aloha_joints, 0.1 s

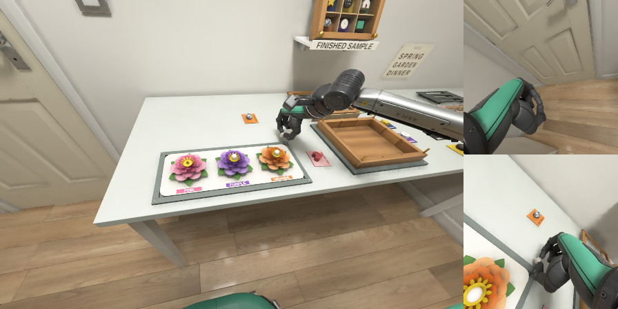R joints 109 73 -91 114 -112 62 -139, 573 -277 846, 0 -1 -100, 99 10 0, 1, tips 18 34 106, 19 57 108, 6 44 69, -10 40 61, -21 39 55. L joints 106 106 -68 83 84 -75 6, 400 699 973, 1 -1 -100, -86 -51 -1, 0, tips 17 -42 106, 19 -54 108, 7 -43 69, -10 -41 61, -21 -40 55. Torso joints 130. Base. Head -11 30. Camera 211 -18 1163, 68 -16 -72, -18 -98 5
[1.857, 1.854, -1.178, 1.441, 1.463, -1.312, 0.111, 0.00, 0.017, -0.042, 0.106, 0.019, -0.054, 0.108, 0.007, -0.043, 0.069, -0.010, -0.041, 0.061, -0.021, -0.040, 0.055, 1.894, 1.275, -1.586, 1.986, -1.961, 1.075, -2.433, 0.01, 0.018, 0.034, 0.106, 0.019, 0.057, 0.108, 0.006, 0.044, 0.069, -0.010, 0.040, 0.061, -0.021, 0.039, 0.055, 0.130, 0.000, 0.000, 0.000, -0.191, 0.523]

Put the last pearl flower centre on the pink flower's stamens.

[1.857, 1.854, -1.178, 1.441, 1.463, -1.312, 0.111, 0.00, 0.018, -0.045, 0.105, 0.019, -0.053, 0.107, 0.006, -0.043, 0.069, -0.010, -0.041, 0.061, -0.021, -0.040, 0.056, 1.908, 1.195, -1.562, 2.074, -2.031, 1.200, -2.220, 0.00, 0.018, 0.037, 0.104, 0.020, 0.052, 0.106, 0.006, 0.044, 0.066, -0.010, 0.040, 0.059, -0.021, 0.040, 0.053, 0.130, 0.000, 0.000, 0.000, -0.191, 0.523]
